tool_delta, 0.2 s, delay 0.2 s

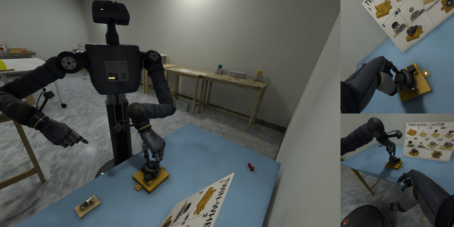R -371 403 544, 35 79 50, 82 0 -57, 45, tips 15 5 124, 15 88 125, 6 43 74, -10 40 66, -21 39 59. L -53 462 479, -1 100 -1, -79 0 61, 18, tips 15 -24 124, 15 -70 126, 6 -44 74, -10 -40 66, -22 -39 60. Base. Camera 549, 2 44 90, 100 -5 0

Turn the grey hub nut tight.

R501500500t500500500i500500500m500501499r500500500l501500500 L499500500500499500493t500496500i500506500m500501499l501500500 B500500500
